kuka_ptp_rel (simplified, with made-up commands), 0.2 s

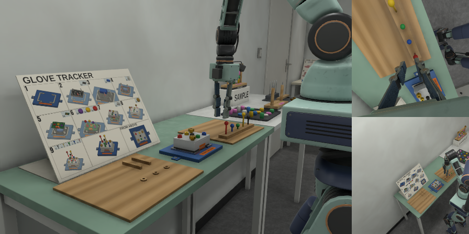R joints 2 33 -32 118 31 37 48, 405 -199 926, 2 1 -100, -97 23 -1, 28. Torso joints 407. Base. Camera -53 812 1147, 54 -82 -22, -83 -55 1

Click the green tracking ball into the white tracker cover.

PTP_REL {A1 5.77, A2 2.66, A3 -1.17, A4 -3.22, A5 1.36, A6 1.91, A7 -0.81}
